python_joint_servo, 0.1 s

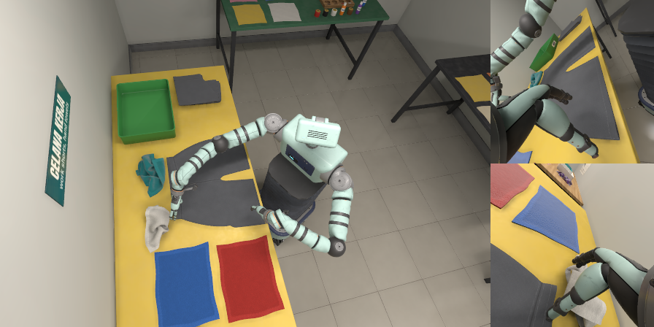R joints 79 41 -37 45 92 -75 3, 735 -255 102, 0 0 -100, 88 48 0, 81, tips 13 -10 103, 18 89 104, 3 90 105. L joints 72 54 -55 115 111 -73 1, 437 47 93, 0 0 -100, -1 100 0, 81, tips 13 10 103, 18 -89 104, 3 -89 105. Torso joints 184. Base. Camera 941 274 1532, -40 -30 -87, -72 69 9
right.servo_j([1.377, 0.721, -0.640, 0.784, 1.613, -1.307, 0.054])
right.gripper.move(0.081)
right.move_thumb(0.013, -0.010, 0.103)
right.move_index(0.018, 0.089, 0.104)
right.move_middle(0.003, 0.090, 0.105)
left.servo_j([1.258, 0.938, -0.964, 2.003, 1.943, -1.272, 0.021])
left.gripper.move(0.081)
left.move_thumb(0.013, 0.010, 0.103)
left.move_index(0.018, -0.089, 0.104)
left.move_middle(0.003, -0.089, 0.105)
torso.move(0.184)
base.move(0.000, 0.000, 0.000)

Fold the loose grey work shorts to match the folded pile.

right.servo_j([1.368, 0.720, -0.639, 0.784, 1.610, -1.298, 0.046])
right.gripper.move(0.075)
right.move_thumb(0.013, -0.002, 0.104)
right.move_index(0.018, 0.081, 0.105)
right.move_middle(0.003, 0.081, 0.105)
left.servo_j([1.249, 0.935, -0.967, 2.003, 1.931, -1.267, 0.019])
left.gripper.move(0.074)
left.move_thumb(0.013, 0.002, 0.104)
left.move_index(0.018, -0.080, 0.105)
left.move_middle(0.003, -0.080, 0.105)
